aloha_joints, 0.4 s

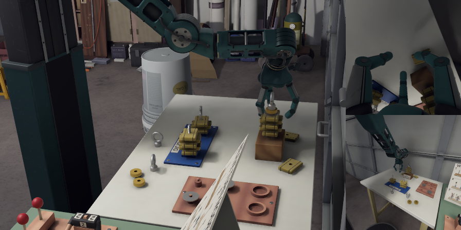R joints -24 40 51 39 -97 79, 510 263 59, 3 2 -100, 59 -81 0, 57, tips 0 -37 153, 32 18 153, -32 19 152. Torso joints 729. Base. Camera 904 -974 647, -47 78 -42, 87 50 -5
[-0.411, 0.691, 0.890, 0.688, -1.690, 1.386, 0.39, 0.000, -0.037, 0.153, 0.032, 0.018, 0.153, -0.032, 0.019, 0.152, 0.729, 0.000, 0.000, 0.000]

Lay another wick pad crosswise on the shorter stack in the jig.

[-0.380, 0.588, 1.078, 0.664, -1.439, 1.885, 0.39, 0.000, -0.037, 0.153, 0.032, 0.019, 0.153, -0.032, 0.018, 0.152, 0.729, 0.000, 0.000, 0.000]
